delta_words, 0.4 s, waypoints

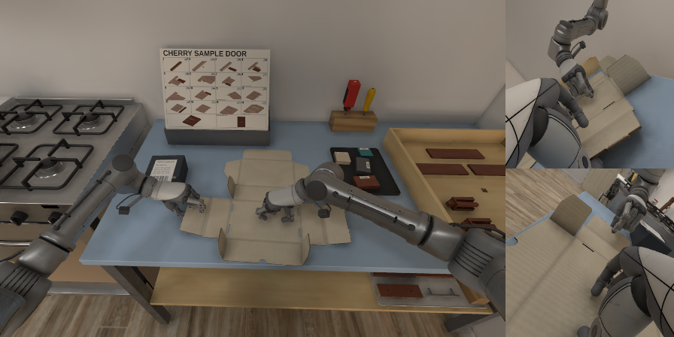R 67 662 434, -10 99 1, -99 -10 8, 27, tips 15 20 121, 17 80 123, 7 47 80, -11 43 72. L -185 648 451, 46 89 -3, -88 46 6, 27, tips 15 -21 122, 17 -81 123, 6 -47 80, -11 -43 71. Base. Camera 670, 0 70 71, 100 0 0

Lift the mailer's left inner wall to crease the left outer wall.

R down 3 near 1 tipleft 1 close 1t500501501i500500500m500500500r500500500 L right 21 up 42 near 1 tipnear 1 tipright 7 close 1t500500500i500500500m500500499r500500500 B500499501
